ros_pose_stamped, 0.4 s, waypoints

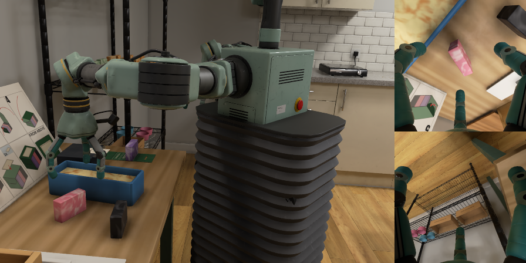R 346 -60 921, 8 6 -99, 36 93 9, 142, tips 0 -82 147, 71 41 147, -71 41 147. L 170 574 902, 1 -1 -100, -96 -29 0, 110, tips 0 63 147, 54 -32 147, -55 -31 146. Base. Camera -595 983 1258, 65 -70 -29, -73 -69 4
right_pose: {position: {x: 0.3455, y: -0.0603, z: 0.9209}, orientation: {x: 0.185, y: 0.981, z: 0.038, w: 0.035}}
right_gripper: {position: 0.1421}
right_thumb: {thumb_x: 0.0000, thumb_y: -0.0819, thumb_z: 0.1466}
right_index: {index_x: 0.0708, index_y: 0.0409, index_z: 0.1467}
right_middle: {middle_x: -0.0708, middle_y: 0.0409, middle_z: 0.1467}
left_pose: {position: {x: 0.1704, y: 0.5742, z: 0.9017}, orientation: {x: 0.803, y: -0.596, z: 0.004, w: 0.001}}
left_gripper: {position: 0.1096}
left_thumb: {thumb_x: 0.0000, thumb_y: 0.0626, thumb_z: 0.1467}
left_index: {index_x: 0.0544, index_y: -0.0315, index_z: 0.1468}
left_middle: {middle_x: -0.0546, middle_y: -0.0314, middle_z: 0.1464}
base: {forward: 0.0000, left: 0.0000, turn_left: 0.000}

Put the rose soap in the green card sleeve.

right_pose: {position: {x: 0.3459, y: -0.0603, z: 0.9208}, orientation: {x: 0.185, y: 0.981, z: 0.038, w: 0.035}}
right_thumb: {thumb_x: 0.0000, thumb_y: -0.0818, thumb_z: 0.1467}
right_index: {index_x: 0.0707, index_y: 0.0408, index_z: 0.1468}
right_middle: {middle_x: -0.0707, middle_y: 0.0408, middle_z: 0.1468}
left_pose: {position: {x: 0.1503, y: 0.5966, z: 0.9021}, orientation: {x: 0.794, y: -0.608, z: -0.001, w: 0.003}}
left_gripper: {position: 0.1095}
left_thumb: {thumb_x: 0.0000, thumb_y: 0.0627, thumb_z: 0.1467}
left_index: {index_x: 0.0537, index_y: -0.0316, index_z: 0.1469}
left_middle: {middle_x: -0.0543, middle_y: -0.0314, middle_z: 0.1467}
base: {forward: 0.0001, left: 0.0002, turn_left: 0.000}
